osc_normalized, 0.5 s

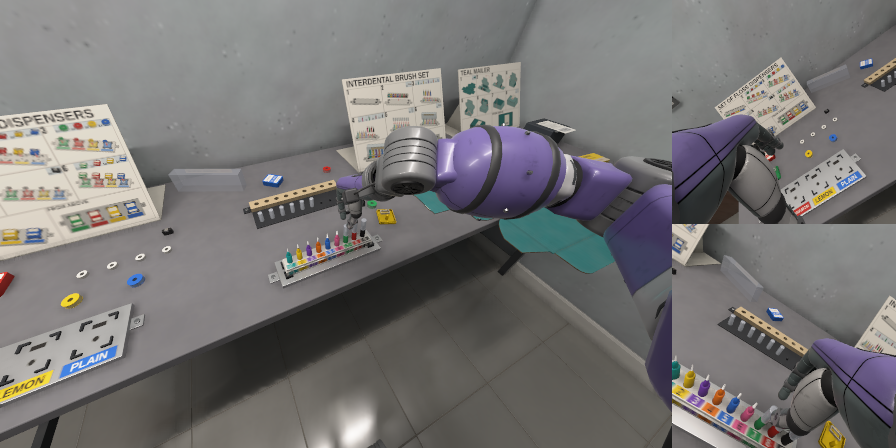R 497 -211 103, 5 6 -100, 100 -1 5, 5, tips 15 34 125, 16 63 126, 6 44 68, -10 42 60. L 379 358 323, 0 0 -100, -100 0 0, 96, tips 15 12 123, 21 -106 124, 4 -106 125, -13 -107 122. Base. Head -25 45. Camera 184 -35 441, 64 -31 -70, -43 -90 0

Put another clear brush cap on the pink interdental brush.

[0.655, 0.056, 0.102, -0.038, 0.025, 0.007, 0.70, 0.000, -0.025, 0.000, -0.003, 0.013, 0.000, 0.001, 0.000, 0.021, 0.000, -0.007, 0.029, 0.000, 0.000, 0.000, 0.000, 0.000, 0.000, -1.00, 0.000, 0.000, 0.000, 0.000, 0.000, 0.000, 0.000, 0.000, 0.000, 0.000, 0.000, 0.000, 0.000, 0.000, 0.000, 0.000, 0.000]
